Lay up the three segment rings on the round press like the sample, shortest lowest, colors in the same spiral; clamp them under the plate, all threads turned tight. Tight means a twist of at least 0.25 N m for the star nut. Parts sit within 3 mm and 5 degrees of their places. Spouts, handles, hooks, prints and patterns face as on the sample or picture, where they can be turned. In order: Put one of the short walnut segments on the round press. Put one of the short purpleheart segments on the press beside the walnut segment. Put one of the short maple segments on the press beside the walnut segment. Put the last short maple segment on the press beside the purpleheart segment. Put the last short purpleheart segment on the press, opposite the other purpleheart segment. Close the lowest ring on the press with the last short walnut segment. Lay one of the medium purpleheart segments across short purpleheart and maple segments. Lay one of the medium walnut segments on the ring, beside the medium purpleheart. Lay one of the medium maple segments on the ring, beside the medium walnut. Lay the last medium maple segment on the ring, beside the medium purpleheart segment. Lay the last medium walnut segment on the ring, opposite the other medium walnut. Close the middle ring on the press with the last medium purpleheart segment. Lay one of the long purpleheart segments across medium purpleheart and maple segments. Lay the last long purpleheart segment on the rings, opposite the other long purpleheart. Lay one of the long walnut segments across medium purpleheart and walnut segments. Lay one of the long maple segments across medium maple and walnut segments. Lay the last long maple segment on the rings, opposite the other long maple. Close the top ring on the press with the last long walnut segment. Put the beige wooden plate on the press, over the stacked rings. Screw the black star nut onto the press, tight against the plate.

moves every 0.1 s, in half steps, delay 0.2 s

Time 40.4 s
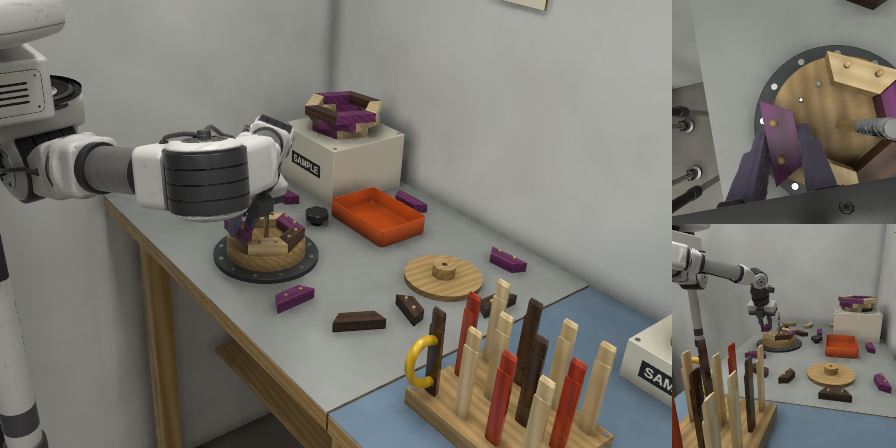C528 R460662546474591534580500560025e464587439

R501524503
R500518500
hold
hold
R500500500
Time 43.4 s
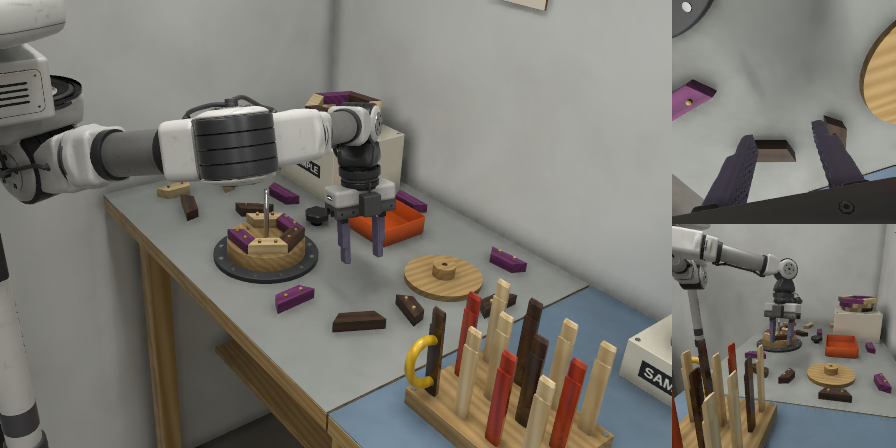C528 R517659519509598481591500542050e471581453

R564528468478506491500
R533516483
hold
hold
hold
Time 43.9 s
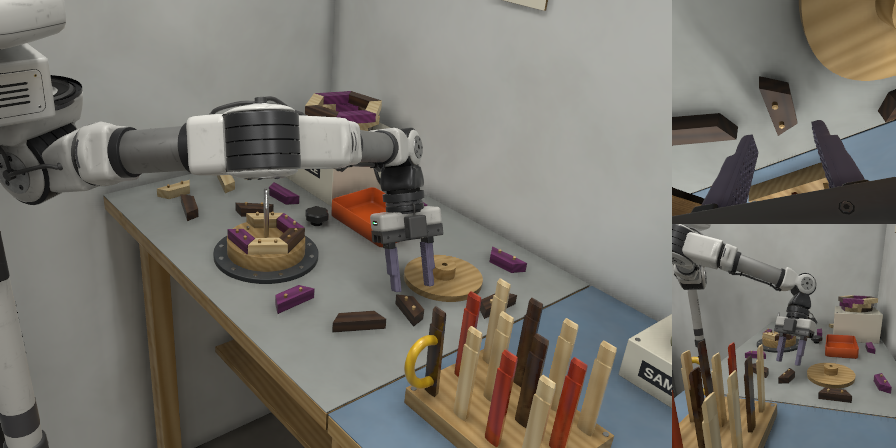C528 R537665510515591462593499536050e477584464

hold
R502528501
R502552501
R501556503
R500540500
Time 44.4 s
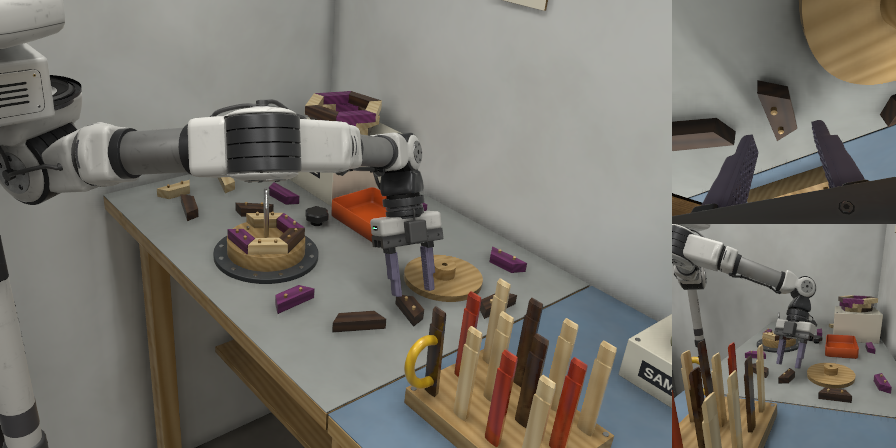C528 R537669510516591462593499536050e477585464

R500522500498500499500
hold
hold
R498500499500500500460
R498500499500500500460
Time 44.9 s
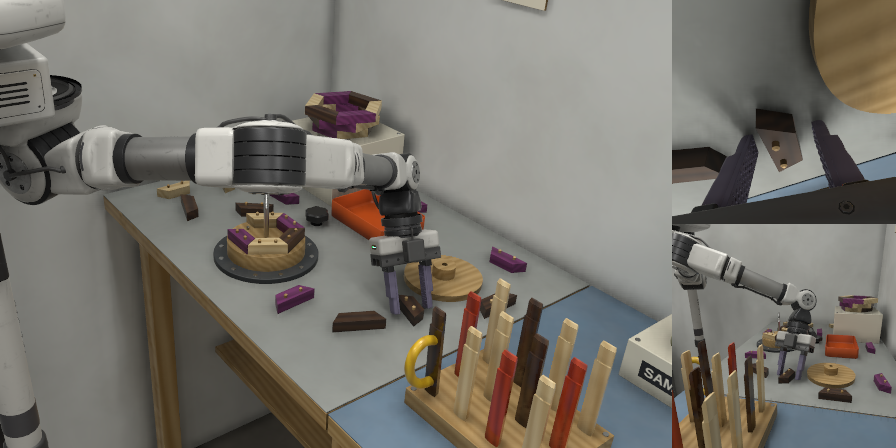C528 R537677510516591461593499536050e479590466

R500500500500500500460
hold
R499500502502500501460
R500500500502500501471
R500500500
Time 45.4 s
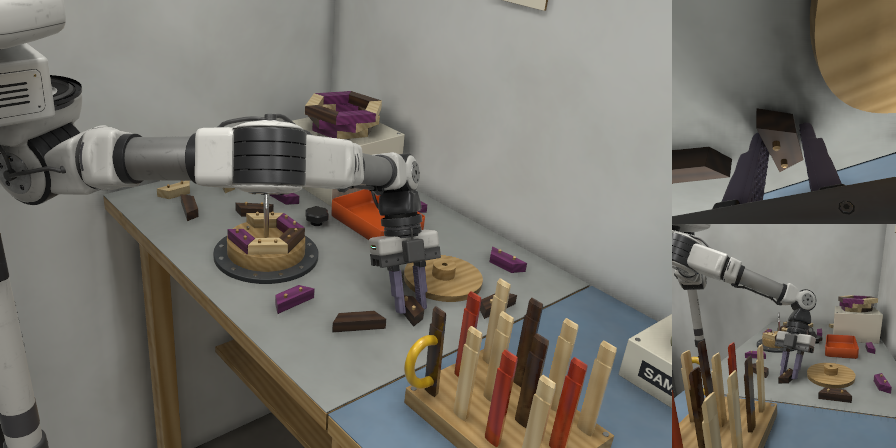C528 R537677510516591461593499536025e479590466

hold
R499496502
R497472514500504500500
R492448532498508499500
R485444560498514499500
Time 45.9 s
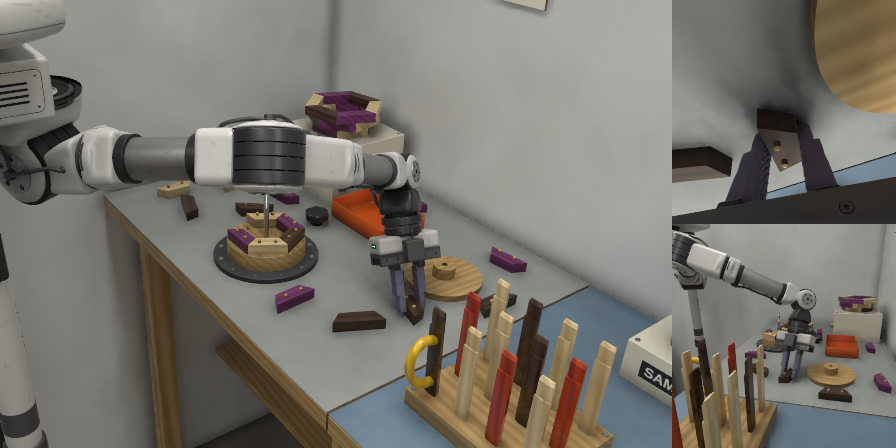C528 R537676510515591461593499536025e479590465

R475454584500518500500
R467464598499520502500
R460468599500522500500
R453472595500522500500
R448472592500520500500
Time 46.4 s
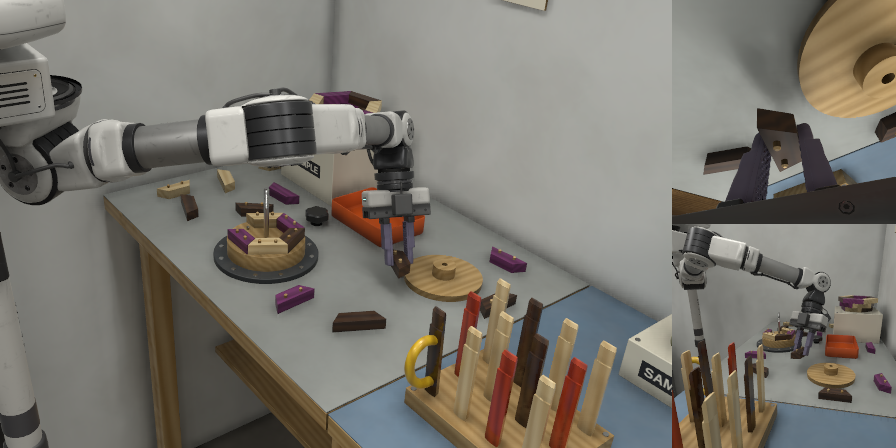C528 R531663530509591459598500521025e481586478

R440474590500520500500
R433476587500520500500
R427480580500520500500
R421480574500520500500
R412482565500520500500
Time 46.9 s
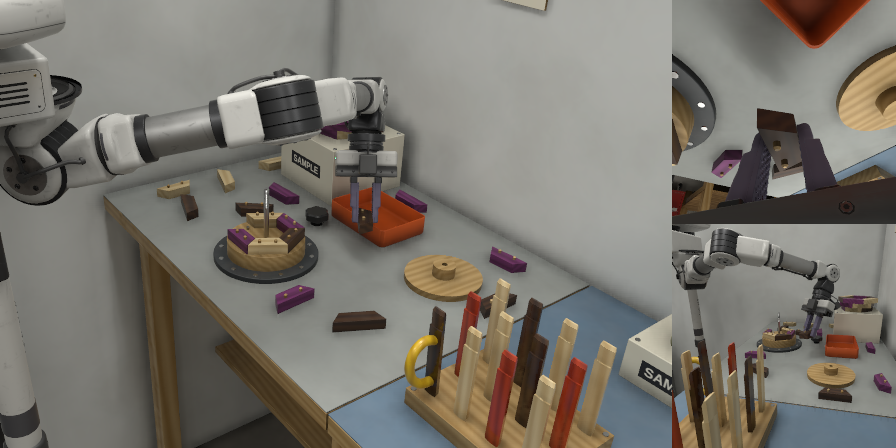C528 R515656554502591458600499502025e483585496

R404484554500522500500
R397490542500522500500
R395494529499520502500
R392500512499520502500
R391506498500520500500
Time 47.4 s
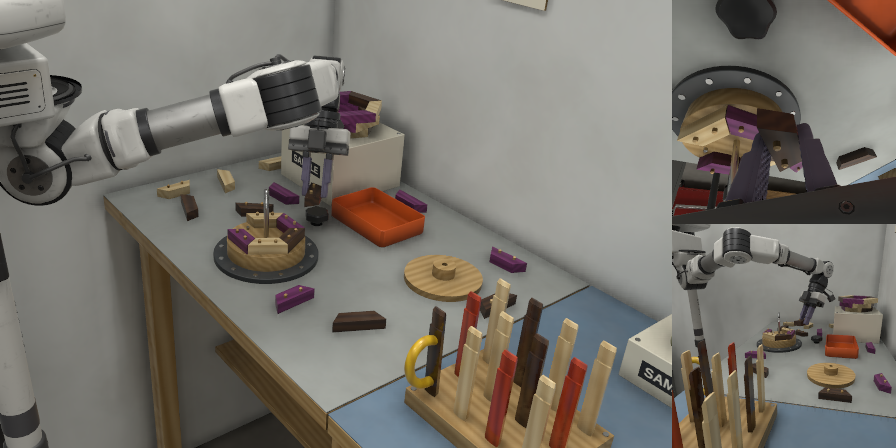C528 R490653569494591458599499483025e481583506

R395514477500522500500
R406522460502520501500
R425530452502518501500
R447530455501514503500
R472518472499508502500
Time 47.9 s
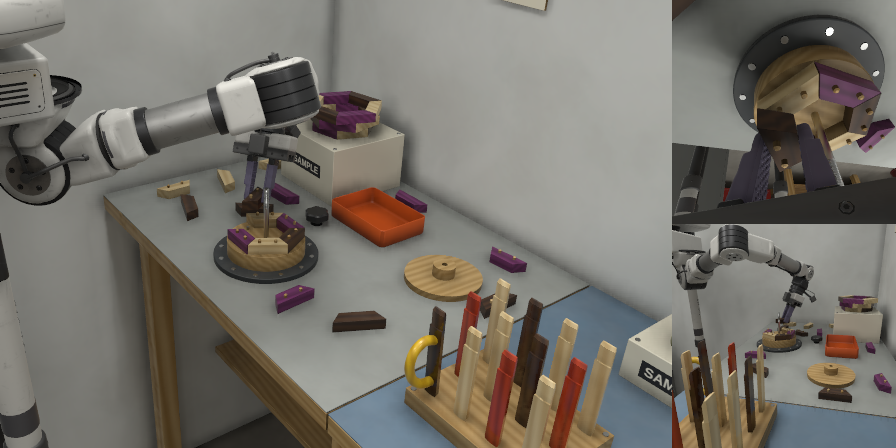C528 R463656564487591460594499466025e481581503

R492506489
hold
hold
hold
hold
R502512501502502501500
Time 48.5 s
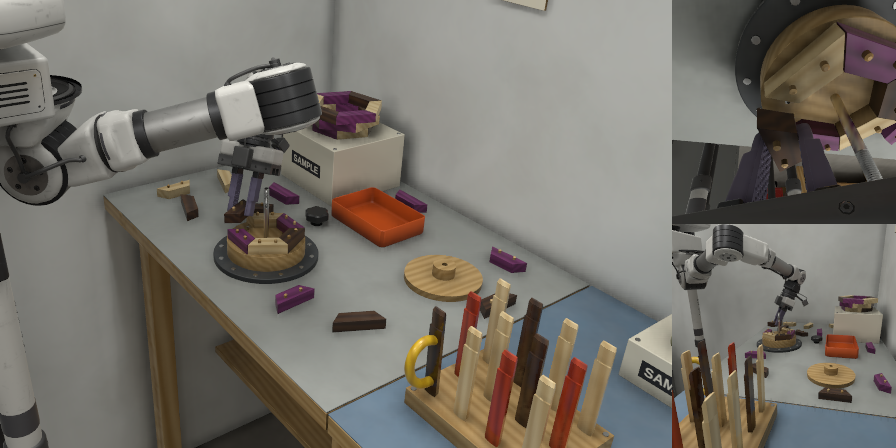C528 R458660559484590460592499461025e482581498

R506524501504502502500
R509526500
R508520497
R505522498
R503524499
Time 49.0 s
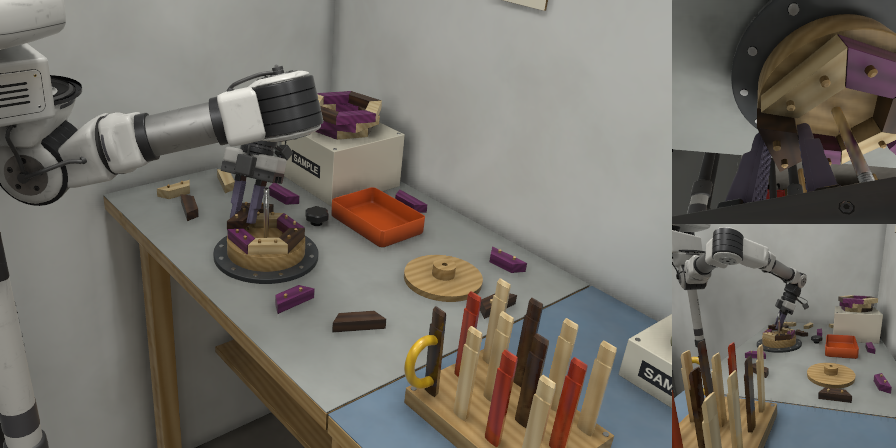C528 R459664559483591462592501460025e482584497

R502518501
hold
hold
R500500500500500500500
hold
hold
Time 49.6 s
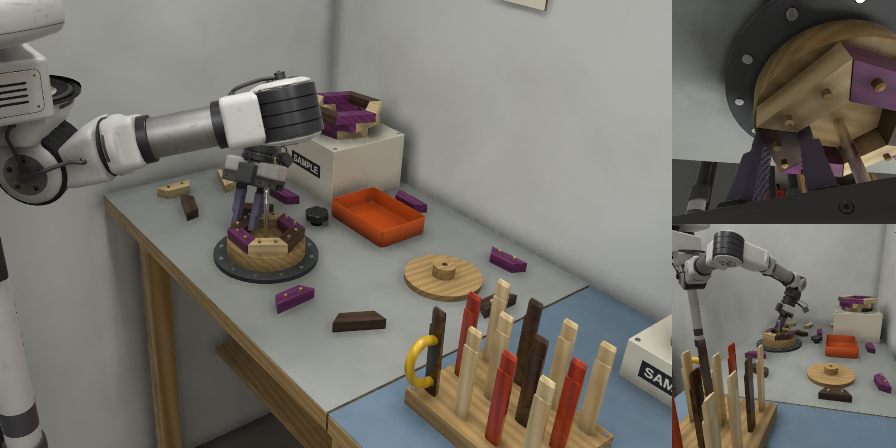C528 R460667559483591462592501460025e483586498

hold
R500500500500500500512
hold
hold
hold
hold
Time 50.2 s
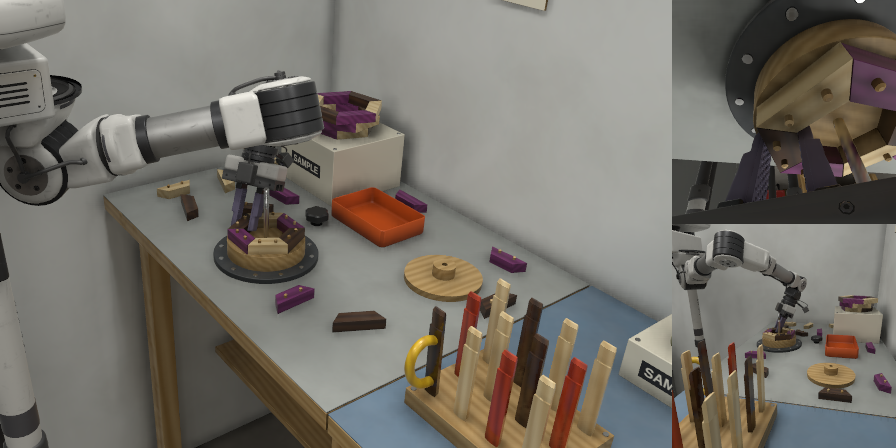C528 R460667559483591462592501460027e483586497

hold
R500488500
R502460501
R498430495
R490412479503500499500
R484416458505504498500
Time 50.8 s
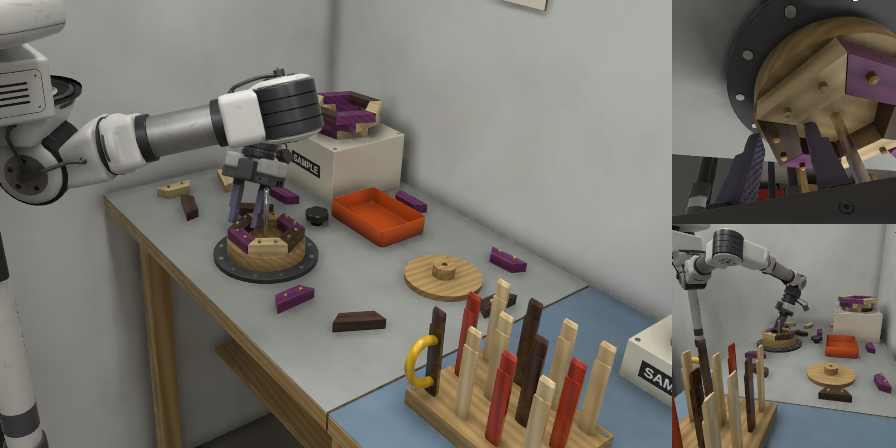C528 R460663559483591462592501460037e482584497

R479438431511512497500e484482400
R481468414514518494513e484510370
R492500406518522491500
R506524406519522490500
R524542411517522489500
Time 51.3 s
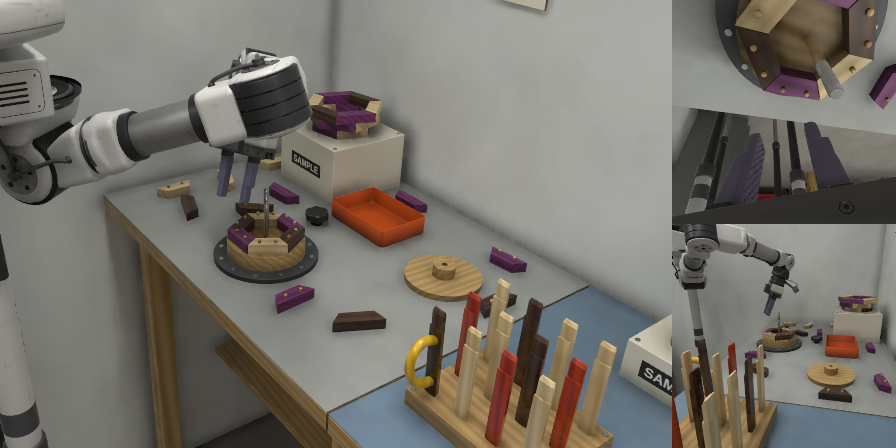C528 R456646546483594470589501454037e478576476

R541550420516520490500
R558554431516520490500
R571554445515520488500
R583550457515520485500
R588544469514520487500
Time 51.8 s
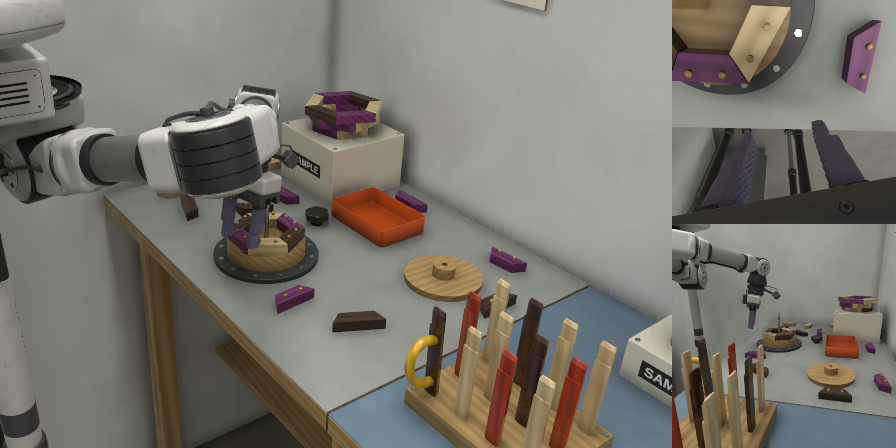C528 R463657523489599488578502437050e464582442

R580534480511518488500
R562522489508512488500
R533510497505506494500
hold
R500500500
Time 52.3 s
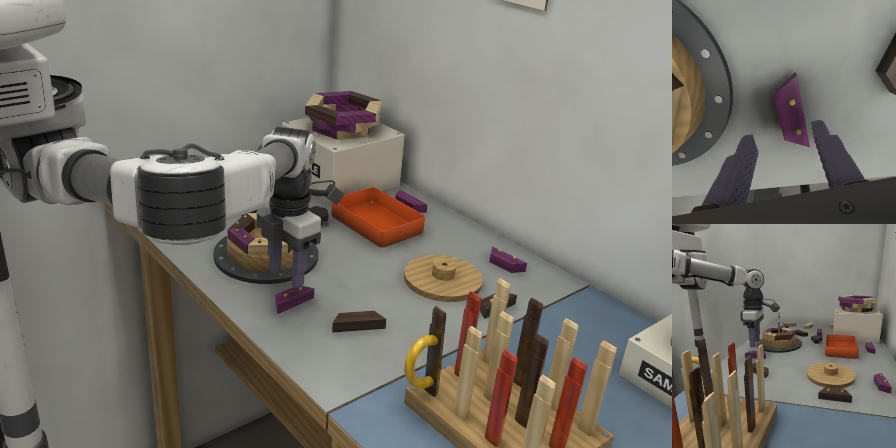C528 R484667515499600500567501426050e458590432

hold
R500510500
R500532500497500501500
R499550497496500500500
R498548499
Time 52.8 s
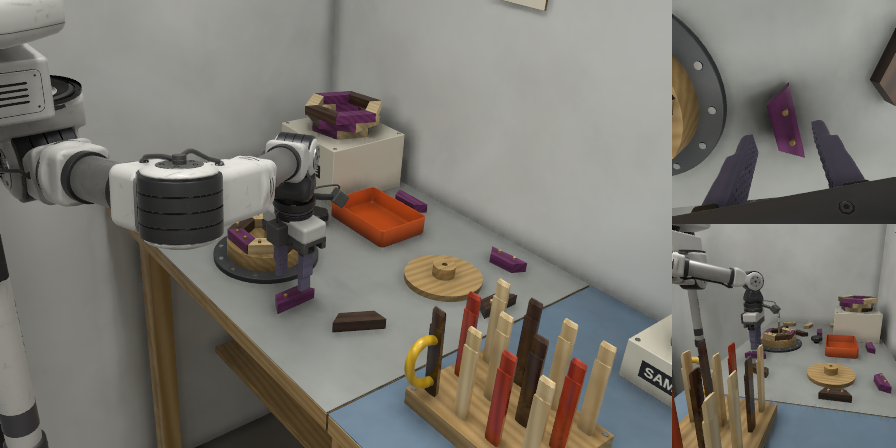C528 R485669515500600501566501425050e457590431

R500534500
R500518500
hold
hold
R500498500500500500460
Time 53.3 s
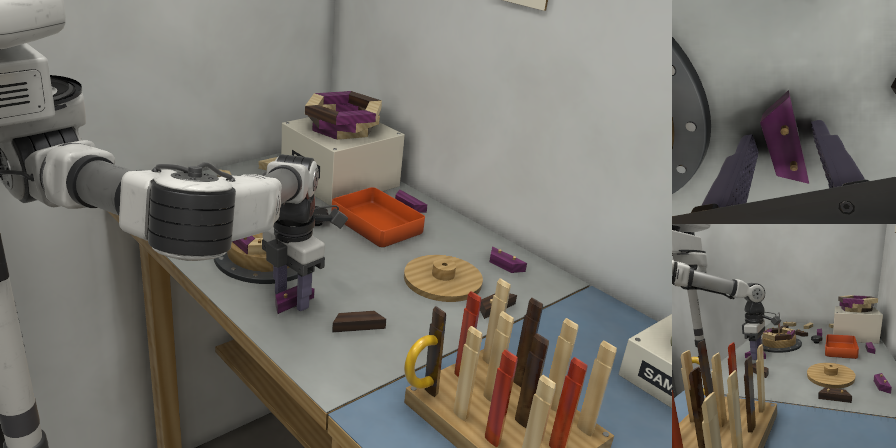C528 R485678515500600500566500425050e460595433

R500498500500500500460
R500500500500500500460
hold
hold
R500500500500500500461
hold
